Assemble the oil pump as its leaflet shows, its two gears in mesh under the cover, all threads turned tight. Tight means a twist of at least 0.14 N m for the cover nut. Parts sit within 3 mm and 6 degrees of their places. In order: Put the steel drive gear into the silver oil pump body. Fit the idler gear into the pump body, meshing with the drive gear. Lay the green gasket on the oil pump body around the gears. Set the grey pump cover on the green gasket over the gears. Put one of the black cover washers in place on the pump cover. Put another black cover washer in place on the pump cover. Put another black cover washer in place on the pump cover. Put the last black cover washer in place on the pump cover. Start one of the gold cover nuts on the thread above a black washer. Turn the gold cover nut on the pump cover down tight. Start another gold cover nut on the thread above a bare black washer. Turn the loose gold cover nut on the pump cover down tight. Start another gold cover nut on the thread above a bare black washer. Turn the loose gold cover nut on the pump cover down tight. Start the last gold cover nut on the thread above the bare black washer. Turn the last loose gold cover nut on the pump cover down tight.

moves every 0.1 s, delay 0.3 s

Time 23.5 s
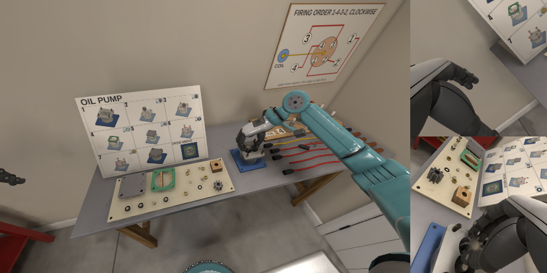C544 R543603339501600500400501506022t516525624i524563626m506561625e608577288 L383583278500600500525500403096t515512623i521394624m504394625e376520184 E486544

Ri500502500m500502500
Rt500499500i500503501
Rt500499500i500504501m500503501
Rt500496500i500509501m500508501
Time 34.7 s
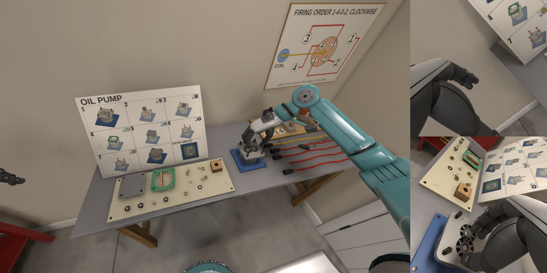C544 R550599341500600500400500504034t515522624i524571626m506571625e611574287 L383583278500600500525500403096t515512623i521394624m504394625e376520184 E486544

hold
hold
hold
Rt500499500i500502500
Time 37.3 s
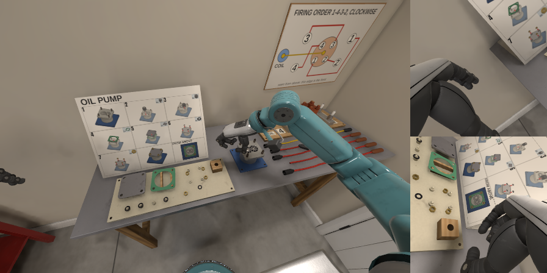C544 R522596329501600501410500543013t517527606i517566608m506543574e603580291 L383583278500600500525500403096t515512623i521394624m504394625e376520184 E486544

R454508480500520500500t501503500
R454508480500519500500m500500501
R454508480500519501500t500501499i500498499m500499500
R454508480500520501500t499500500i500499500e443506500
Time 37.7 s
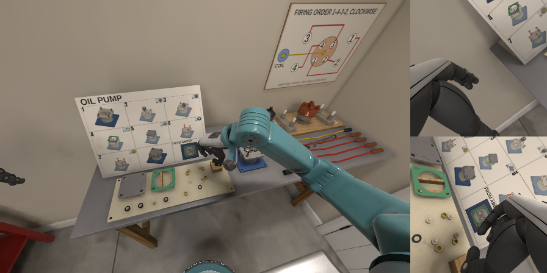C544 R503599320501600500426500567012t517526606i518564607m506544574e585588296 L383583278500600500525500403096t515512623i521394624m504394625e376520184 E486544

R455508480500520500500t500501500i500499500e447495504
R457509482500519500500t500504499i500497499m500500498e452487506
R462511484500518500500t500501500i500501500m500501500e457486505
R469513486500517500500e464487502
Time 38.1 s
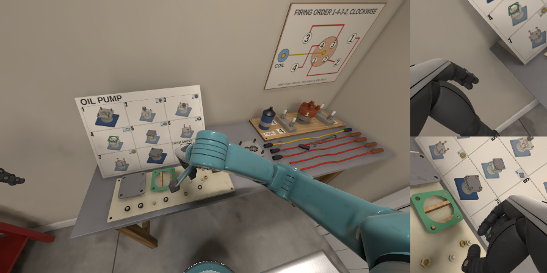C544 R483602311500600500448500585009t517529606i518563607m506543574e561593297 L383583278500600500525500403096t515512623i521394624m504394625e376520184 E486544

R477515490500516500500e472491499
R488518495500514501500m500500501e484496498
R496518498500511501500e494500499
hold
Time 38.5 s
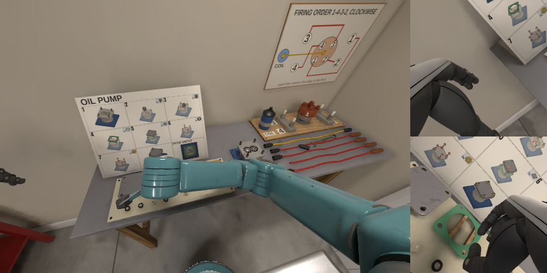C544 R468608305501600500474500597008t517530606i518564607m506544574e539586298 L383583278500600500525500403096t515512623i521394624m504394625e376520184 E486544

R500503500
R500500500500500500500
hold
hold
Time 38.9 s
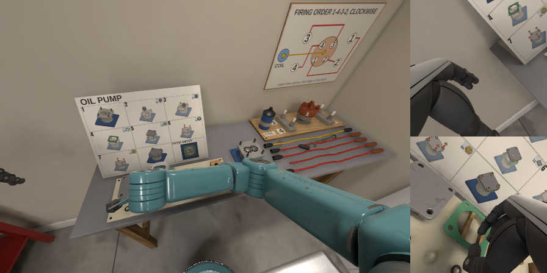C544 R466612304500600500484500599008t517530606i518564607m506544574e538586298 L383583278500600500525500403096t515512623i521394624m504394625e376520184 E486544

R501506500
R501512500
R501515500
R501513500
R500508500
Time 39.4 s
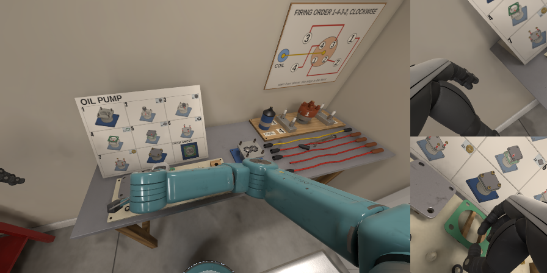C544 R467615304500600500484500599008t517530606i518564607m506544574e539587297 L383583278500600500525500403096t515512623i521394624m504394625e376520184 E486544

R500503500
hold
Rt500501500i500499500
Rt500505500i500496500
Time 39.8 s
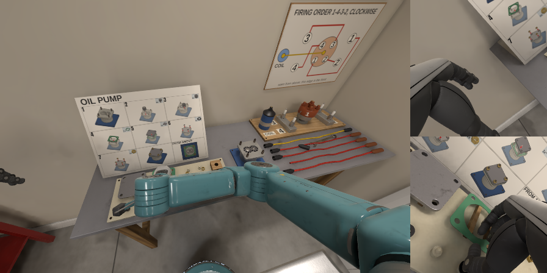C544 R467618304500600500484500599008t517530606i518564607m506544574e540589297 L383583278500600500525500403096t515512623i521394624m504394625e376520184 E486544

hold
Ri500495500
Ri500495500
Rt500501500i500495500
Rt500501500i500495500
Rt500498500i500499500
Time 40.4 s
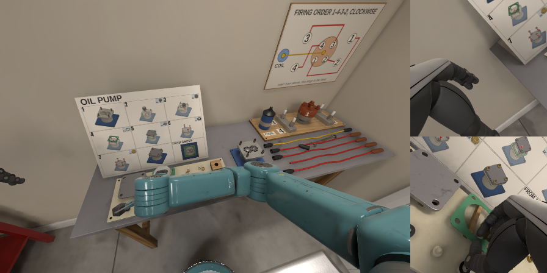C544 R467618304500600500484500599002t517535606i518560608m506544574e540589297 L383583278500600500525500403096t515512623i521394624m504394625e376520184 E486544

Rt501501498i501498498m500500499
Rt501502498m500500497
Rt501503499i501497499
Rt500503499i500497499m500500497
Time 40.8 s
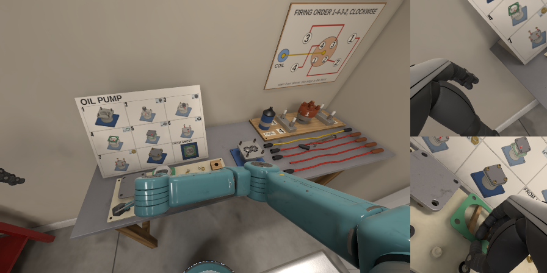C544 R467618304500600500484500599000t517535607i518556608m506544574e540589297 L383583278500600500525500403096t515512623i521394624m504394625e376520184 E486544

Rm500500497
Rt500504499i500497499m500500497
Rm500500497
hold
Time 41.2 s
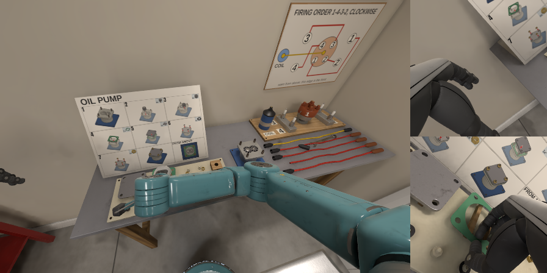C544 R467618304500600500484500599000t518535606i519556607m506544571e540589297 L383583278500600500525500403096t515512623i521394624m504394625e376520184 E486544

R500496500m500500497
R500485500
R505478502500497500500
R517482507500491500500e521487516
